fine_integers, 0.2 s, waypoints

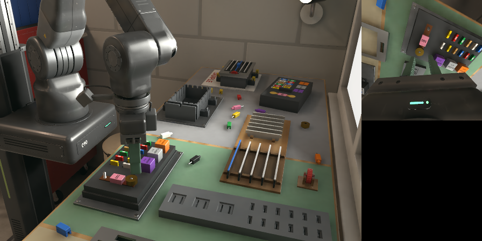R 417 -241 87, 0 0 -100, -44 90 0, 34. Base. Camera 697 -773 466, -29 85 -43, 95 33 0
41741,-24131,8732,7141,-30574,-27,3380,0,0,0

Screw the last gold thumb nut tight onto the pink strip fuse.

44367,-20354,9850,10721,-29498,-38,3680,-3,-6,0
